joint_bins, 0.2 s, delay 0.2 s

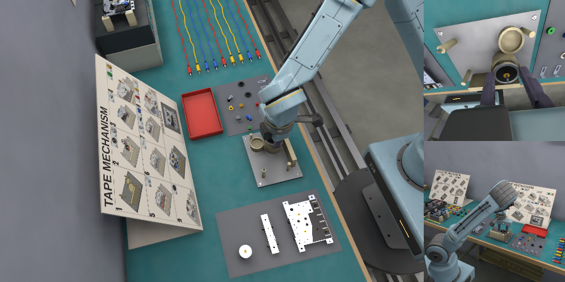R joints -113 -44 -109 121 -70 65 11, 456 -122 60, 0 0 -100, 10 -100 0, 40. Torso joints 380. Camera 622 276 791, 0 -52 -85, -97 19 -12

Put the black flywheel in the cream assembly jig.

127 127 127 129 127 127 130 108 128
